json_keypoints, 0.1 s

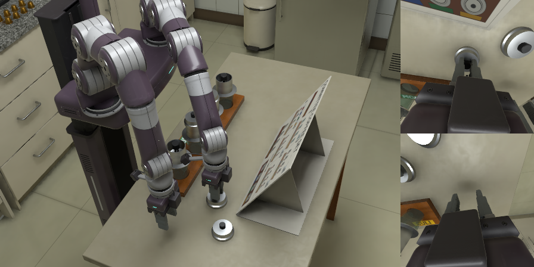R 329 -360 78, 0 0 -100, 0 -100 0, 42. L 410 -195 40, -1 0 -100, 0 -100 0, 17. Base. Camera 807 -1041 1137, -34 66 -67, 91 40 -7
{"right": {"points": [328.8, -360.0, 198.4, 329.1, -328.6, 78.6, 328.8, -390.5, 78.3]}, "left": {"points": [410.8, -195.2, 159.8, 409.8, -213.2, 39.8, 409.9, -176.5, 39.8]}, "base": [0.0, 0.0, 0.000]}

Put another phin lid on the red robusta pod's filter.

{"right": {"points": [329.7, -359.6, 198.3, 330.0, -328.1, 78.4, 329.8, -390.1, 78.2]}, "left": {"points": [410.4, -194.8, 161.7, 409.3, -208.4, 41.7, 409.5, -180.7, 41.8]}, "base": [0.1, -0.1, -0.001]}
